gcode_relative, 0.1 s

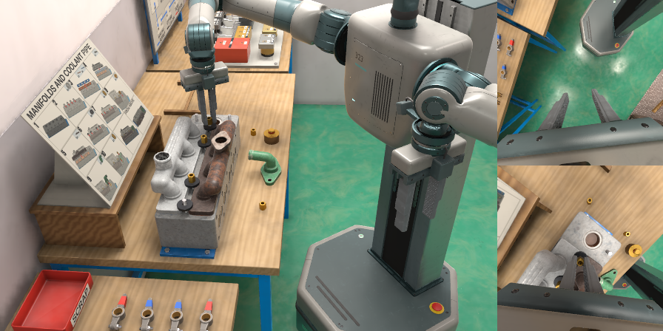R 453 -328 158, -1 0 -100, -99 11 0, 16. L 355 403 289, 0 0 -100, -100 2 0, 58. Base. Camera 955 901 970, -36 -71 -60, -87 48 -4

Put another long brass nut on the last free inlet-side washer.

T1 G91 G1 X0.0 Y0.0 Z0.0 A0.0 B0.0 C0.0 S30.3
